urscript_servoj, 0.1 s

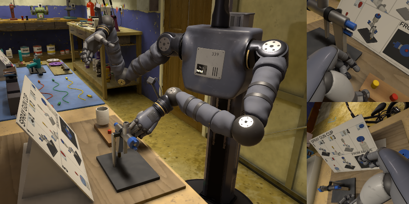R joints 9 51 46 130 90 -94 92, 403 -336 1114, 35 87 -34, 81 -46 -36, 96, tips 15 -12 123, 21 106 124, 4 106 125, -13 107 122, -28 104 102. L joints 58 10 -91 114 0 -86 143, 461 -142 852, 33 -70 -64, -91 -42 0, 24, tips 15 -20 124, 15 -74 125, 6 -43 75, -10 -40 66, -21 -39 60. Torso joints 615. Base. Camera 1115 513 1311, -73 -59 -35, -63 78 1
servoj([0.1558, 0.8975, 0.8092, 2.2742, 1.5731, -1.6468, 1.6130]) # right
rq_move(0) # right
set_thumb([0.015, -0.012, 0.123]) # right
set_index([0.021, 0.106, 0.124]) # right
set_middle([0.004, 0.106, 0.125]) # right
set_ring([-0.013, 0.107, 0.122]) # right
set_little([-0.028, 0.104, 0.102]) # right
servoj([1.0049, 0.1797, -1.5829, 1.9911, -0.0078, -1.5056, 2.4974]) # left
rq_move(191) # left
set_thumb([0.015, -0.020, 0.124]) # left
set_index([0.015, -0.074, 0.125]) # left
set_middle([0.006, -0.043, 0.075]) # left
set_ring([-0.010, -0.040, 0.066]) # left
set_little([-0.021, -0.039, 0.060]) # left
set_torso([0.615])
set_base([0.000, 0.000, 0.0000])

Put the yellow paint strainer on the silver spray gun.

servoj([0.9885, 0.1214, -1.5826, 1.8940, -0.0225, -1.4665, 2.4945]) # left
rq_move(210) # left
set_thumb([0.015, -0.024, 0.124]) # left
set_index([0.015, -0.070, 0.125]) # left
set_ring([-0.011, -0.040, 0.066]) # left
set_base([0.000, 0.000, 0.0001])
